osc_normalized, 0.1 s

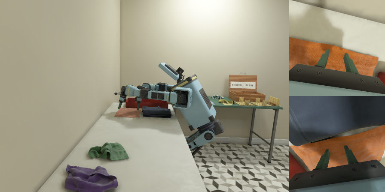R 562 90 56, 11 4 -99, -34 94 0, 46. L 752 159 55, 28 12 -95, 34 -94 -2, 46. Base. Camera -319 2059 597, 37 -91 -19, -92 -39 3

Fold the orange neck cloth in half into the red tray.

[-0.003, 0.001, -0.057, 0.000, 0.000, 0.000, 0.17, 0.002, 0.002, -0.056, 0.000, 0.000, 0.000, 0.17, 0.000, 0.000, 0.000]
